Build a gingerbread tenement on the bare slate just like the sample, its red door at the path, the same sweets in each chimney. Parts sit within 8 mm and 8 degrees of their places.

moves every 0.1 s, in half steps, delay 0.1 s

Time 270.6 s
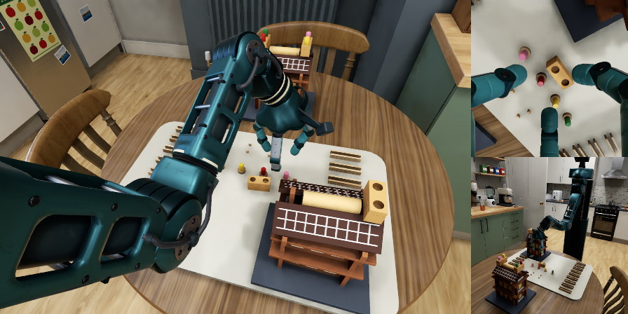C548 R517613353502600499404502472050t500467652i529517653m471517652e473572290

R465568523503490503500
R479554513
R487540506501496502500
R496522501
R499508498
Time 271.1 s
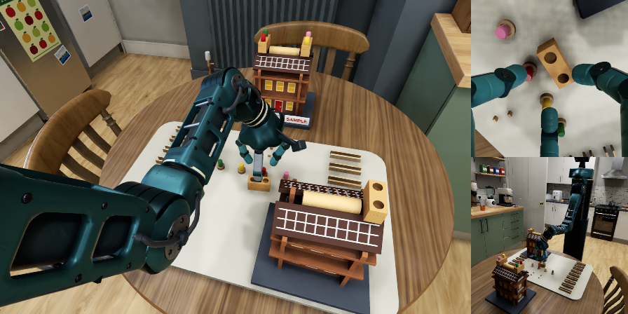C548 R510627358500600500406500466050t500467652i529517653m471517652e471573290

hold
hold
R500514500
R500530500502502499500
R499538498
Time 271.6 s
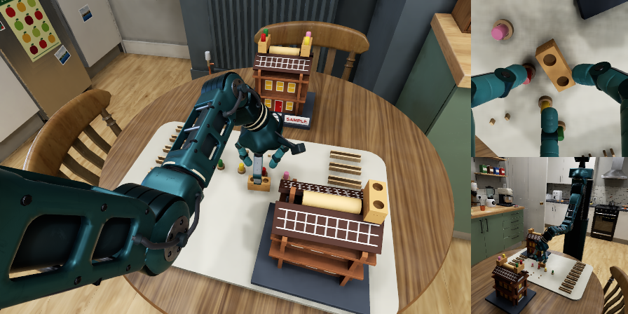C548 R510630358500600500406500465050t500467652i529517653m471517652e471573290

R499536498t500502500i497498500m502499500
R500532500t500504500i495497500m504498500
R500524500t500504500
R500514500t500504500i495497500m504498500
Rt500504500i495497500m504498500
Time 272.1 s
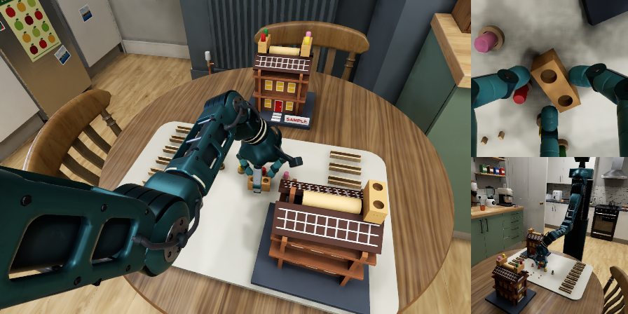C548 R510638358500600500406500466042t500470652i525514653m474515652e471573290

Rt500504500i495497499m504498500
Rt500504500i495497499m504498500
Rt500499500i499500499m504497500
Rm505497500
Rm502499500
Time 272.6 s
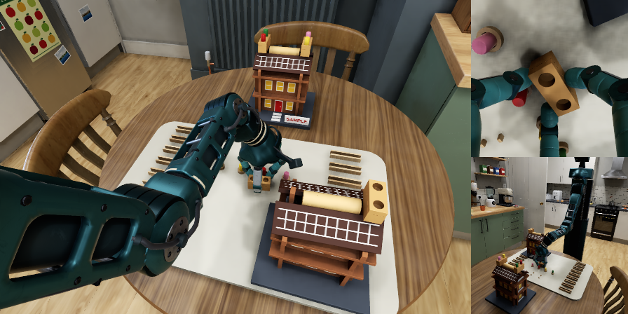C548 R510639358500600501406500466035t500473652i522513653m478513653e471573290

Rt500507498i491495497m507496497
Rt500513496i484491493m514492493
Rt500517493i479488489m519489489
Rt500513494
Rm514492492
